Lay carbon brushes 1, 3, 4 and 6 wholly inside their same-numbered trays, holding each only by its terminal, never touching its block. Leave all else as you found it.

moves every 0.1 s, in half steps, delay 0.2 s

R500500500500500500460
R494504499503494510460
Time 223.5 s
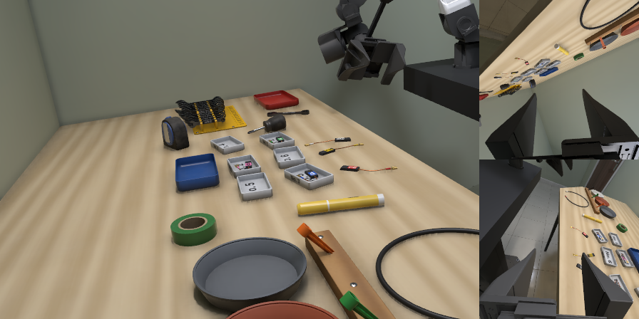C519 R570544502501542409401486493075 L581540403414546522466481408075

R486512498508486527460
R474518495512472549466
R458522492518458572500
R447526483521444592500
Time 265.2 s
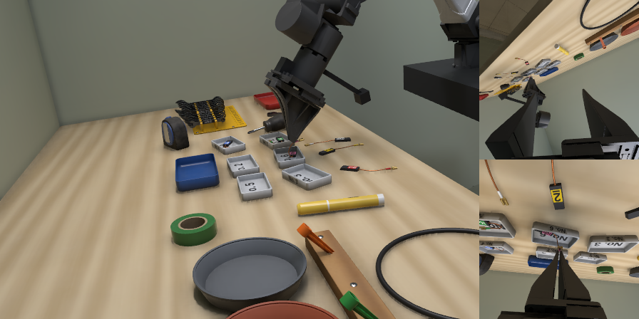C519 R516569461441580486514493401002 L581540403414546522466481408075

R495554491504522499500
R504558499
R510554503504506499500
R508546504504504499500
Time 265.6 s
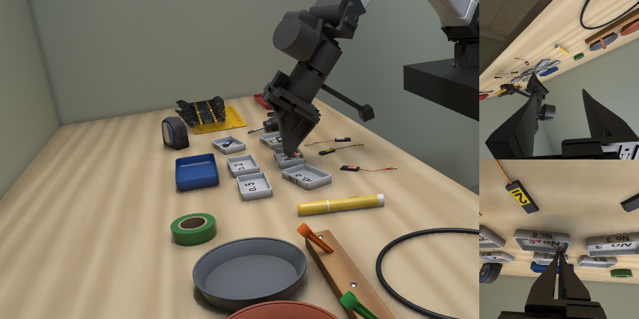C519 R513574457440580495499493400002 L581540403414546522466481408075

hold
hold
hold
hold
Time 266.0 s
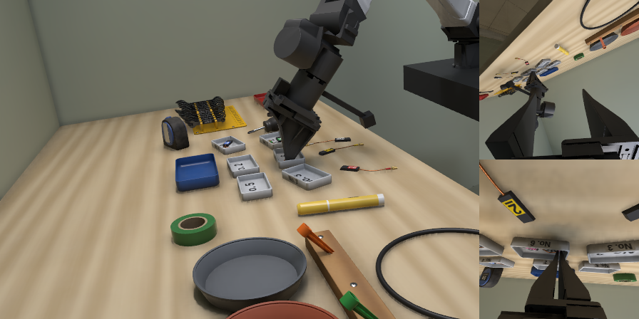C519 R513576457440580495499493400002 L581540403414546522466481408075

R503516500502502499507
R498498497500500500500
R495494496
hold
hold
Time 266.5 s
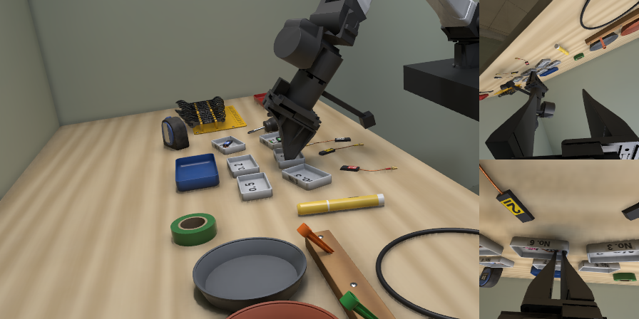C519 R513576457440580495499493400008 L581540403414546522466481408075

hold
R498496497500500500500
hold
hold
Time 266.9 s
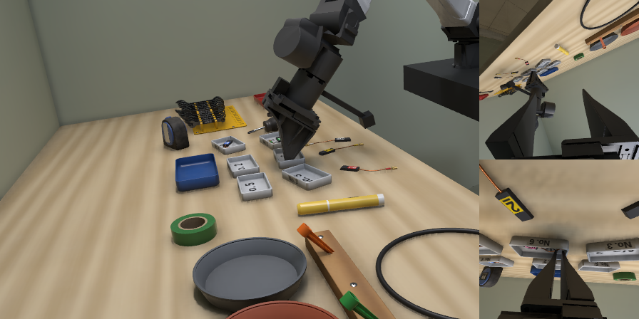C519 R513575457440580495499493400008 L581540403414546522466481408075

hold
hold
R496470495498500501500
R496444495
R501428502502492499500
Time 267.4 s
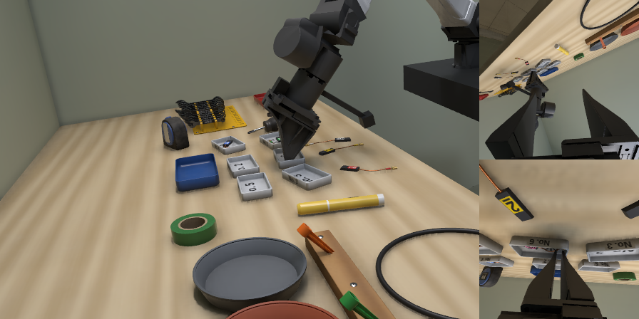C519 R513575457440580495499493400008 L581540403414546522466481408075

R505414509504482495500
R508402519510462490500
R509396531515436483500
R502412552520410477500
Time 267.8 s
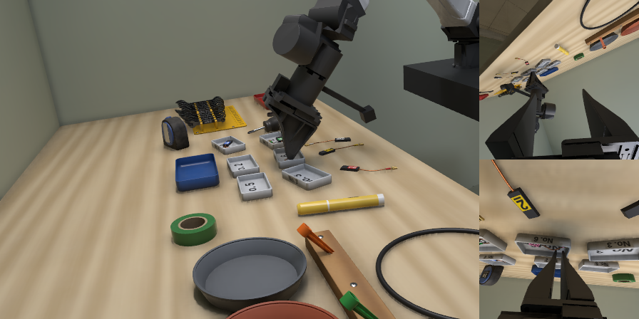C519 R514572459443582496503497400008 L581540403414546522466481408075

R498438572522386470500
R499470590521370466500
R502496597516362465505
R506510592505358471500
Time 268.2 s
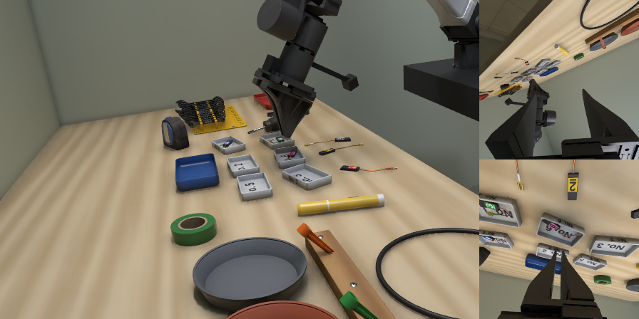C519 R512563467455588484540504409008 L581540403414546522466481408075

R511526583496356475500
R516538576485358481500
R515536565475362487500
R507530555462372497500
